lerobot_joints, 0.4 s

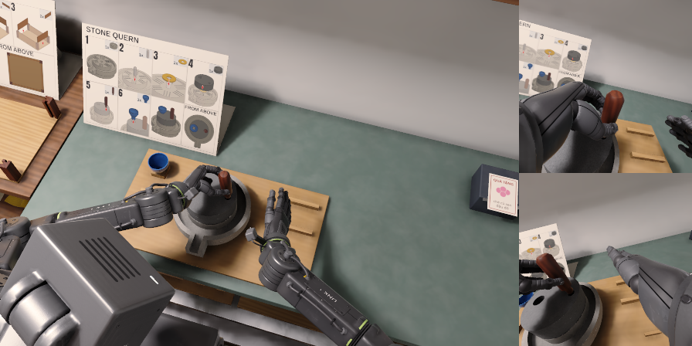R joints 29 49 -64 120 -6 -48 129, 491 -82 177, 34 72 -60, 90 -43 0, 25, tips 47 87 63, 23 120 81, 4 129 86, -15 122 82, -34 103 72. L joints 34 34 -62 110 2 -48 118, 536 7 194, 30 -76 -58, -93 -36 0, 21, tips 13 -22 105, 20 -55 105, 6 -55 106, -8 -34 48, -18 -34 43. Torso joints 853. Base. Camera -14 -215 1219, 50 13 -85, 28 -96 2
{"right_j1.pos": 28.9, "right_j2.pos": 48.8, "right_j3.pos": -64.2, "right_j4.pos": 120.4, "right_j5.pos": -5.9, "right_j6.pos": -47.9, "right_j7.pos": 129.4, "right_grip.pos": 31, "right_thumb_x.pos": 46.6, "right_thumb_y.pos": 87.1, "right_thumb_z.pos": 62.6, "right_index_x.pos": 22.5, "right_index_y.pos": 120.5, "right_index_z.pos": 81.2, "right_middle_x.pos": 3.5, "right_middle_y.pos": 128.7, "right_middle_z.pos": 85.9, "right_ring_x.pos": -14.8, "right_ring_y.pos": 121.7, "right_ring_z.pos": 81.7, "right_little_x.pos": -33.9, "right_little_y.pos": 102.8, "right_little_z.pos": 72.0, "left_j1.pos": 34.3, "left_j2.pos": 33.8, "left_j3.pos": -61.8, "left_j4.pos": 109.8, "left_j5.pos": 1.5, "left_j6.pos": -48.3, "left_j7.pos": 118.4, "left_grip.pos": 26, "left_thumb_x.pos": 12.9, "left_thumb_y.pos": -21.6, "left_thumb_z.pos": 104.5, "left_index_x.pos": 19.9, "left_index_y.pos": -54.6, "left_index_z.pos": 105.3, "left_middle_x.pos": 5.6, "left_middle_y.pos": -55.3, "left_middle_z.pos": 105.6, "left_ring_x.pos": -8.3, "left_ring_y.pos": -34.3, "left_ring_z.pos": 47.7, "left_little_x.pos": -18.2, "left_little_y.pos": -34.0, "left_little_z.pos": 43.4, "t1.pos": 853.3, "forward.pos": 0.0, "left.pos": 0.0, "turn_left.pos": 0.0}

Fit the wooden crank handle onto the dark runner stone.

{"right_j1.pos": 28.9, "right_j2.pos": 48.8, "right_j3.pos": -64.2, "right_j4.pos": 120.4, "right_j5.pos": -5.9, "right_j6.pos": -47.9, "right_j7.pos": 129.5, "right_grip.pos": 30, "right_thumb_x.pos": 46.7, "right_thumb_y.pos": 87.0, "right_thumb_z.pos": 62.6, "right_index_x.pos": 22.5, "right_index_y.pos": 120.4, "right_index_z.pos": 81.2, "right_middle_x.pos": 3.6, "right_middle_y.pos": 128.7, "right_middle_z.pos": 85.9, "right_ring_x.pos": -14.5, "right_ring_y.pos": 120.9, "right_ring_z.pos": 82.3, "right_little_x.pos": -33.9, "right_little_y.pos": 102.8, "right_little_z.pos": 71.9, "left_j1.pos": 33.2, "left_j2.pos": 33.2, "left_j3.pos": -61.8, "left_j4.pos": 108.4, "left_j5.pos": 0.1, "left_j6.pos": -47.0, "left_j7.pos": 118.7, "left_grip.pos": 8, "left_thumb_x.pos": 13.8, "left_thumb_y.pos": -33.5, "left_thumb_z.pos": 101.5, "left_index_x.pos": 19.1, "left_index_y.pos": -48.8, "left_index_z.pos": 103.8, "left_middle_x.pos": 5.3, "left_middle_y.pos": -48.5, "left_middle_z.pos": 103.3, "left_ring_x.pos": -8.3, "left_ring_y.pos": -34.4, "left_ring_z.pos": 47.4, "left_little_x.pos": -17.9, "left_little_y.pos": -34.0, "left_little_z.pos": 43.4, "t1.pos": 853.3, "forward.pos": 0.0, "left.pos": 0.0, "turn_left.pos": 0.0}
